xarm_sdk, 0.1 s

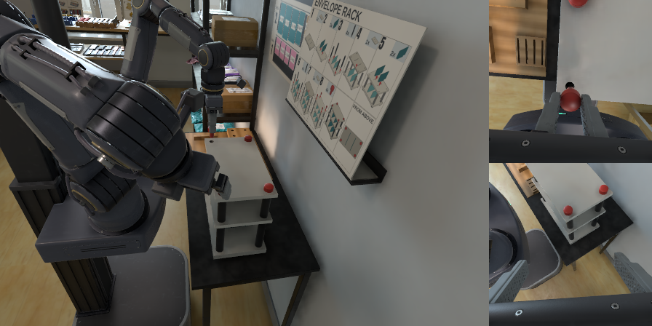R 262 -373 445, 27 52 -81, 89 -46 0, 110. L 338 43 326, 0 0 -100, 2 -100 0, 25. Base. Camera 250 -751 772, 21 78 -59, 98 -19 9
right.set_servo_cartesian([262.4, -373.1, 445.4, -179.9, -35.6, 62.6])
right.set_gripper_position(850)
left.set_servo_cartesian([337.7, 43.2, 326.5, -179.9, 0.1, 0.9])
left.set_gripper_position(197)
base.move(0.0, 0.0, 0.0)

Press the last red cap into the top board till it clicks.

right.set_servo_cartesian([262.3, -373.1, 445.4, -179.9, -35.6, 62.6])
left.set_servo_cartesian([338.0, 43.6, 323.4, -180.0, 0.1, 0.9])
left.set_gripper_position(0)
base.move(-0.1, 0.1, 0.0)
